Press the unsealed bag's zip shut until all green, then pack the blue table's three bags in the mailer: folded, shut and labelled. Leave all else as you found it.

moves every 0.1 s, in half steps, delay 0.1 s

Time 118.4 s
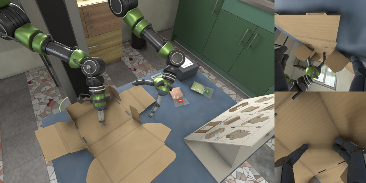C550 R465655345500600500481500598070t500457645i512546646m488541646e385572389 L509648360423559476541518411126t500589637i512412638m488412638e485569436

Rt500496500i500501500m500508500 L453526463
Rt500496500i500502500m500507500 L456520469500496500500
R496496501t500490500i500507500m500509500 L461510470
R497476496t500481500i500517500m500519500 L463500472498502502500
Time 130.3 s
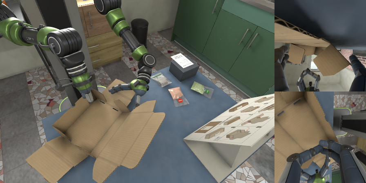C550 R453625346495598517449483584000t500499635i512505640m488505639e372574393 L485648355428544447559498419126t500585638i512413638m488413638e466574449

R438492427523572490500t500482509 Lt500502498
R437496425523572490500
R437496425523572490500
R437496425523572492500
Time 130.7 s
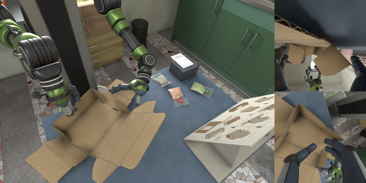C550 R444623334510595529485472595022t500480645i512519646m488519646e372574392 L485648355428544447559498419126t500588636i512412637m488412637e466574449

R438494427523574490500t500499500
R438494427523574490500
R438496427523572490500
R436498427523570490500
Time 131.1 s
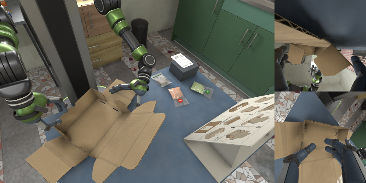C550 R434622321530589534523459588024t500479646i512519646m488520646e373574389 L485648355428544447559498419126t500588636i512412637m488412637e466574449

R436500427523566490500 Lt500500501
R432512430524556484500
R430524430523542478500
R424544431521524468500 Lt500499500
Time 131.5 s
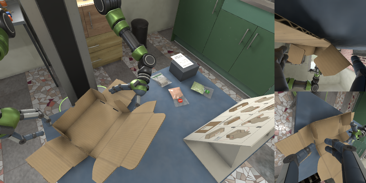C550 R424622308548582531550445567024t500479646i512519646m488520646e373573383 L485648355428544447559498419126t500588636i512412637m488412637e466574449

R422560434518508463500
R430572444516498461500
R445578458514494463500
R468582477512496472500
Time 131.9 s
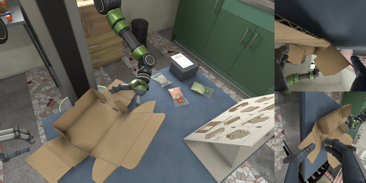C550 R412631297566566535543428554024t500479646i512519646m488520646e372571372 L485648355428544447559498419126t500587637i512412637m488412637e466574449

R487582494511496480500
R501566504508498489500
R503544506505498493500
R503522504
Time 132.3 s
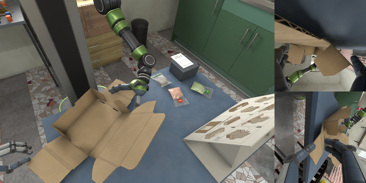C550 R408644294574553541530418549024t500479646i512519646m488520646e370567359 L485648355428544447559498419126t500587636i512412637m488412637e466574449

hold
hold
hold
R493470507 L500498502
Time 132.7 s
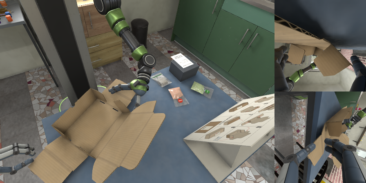C550 R408647294575551542529418549024t500479646i512519646m488520646e370566357 L485648355428544447559498419126t500587636i512412637m488412637e466574449

R487438510t500499500i500502500m500501500
R484410513
R488402514500502500500i500501500
R500416526503514506500
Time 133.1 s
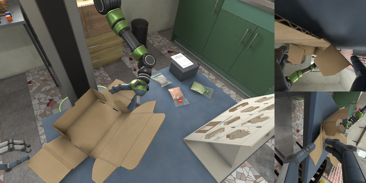C550 R407640295575552542529418549025t500478646i512521646m488520646e369568362 L485648355428544447559498419126t500587636i512412637m488412637e466574449

R515438542506532513500
R529466564512550522500
R539486579513564530500
R543496588514570534500
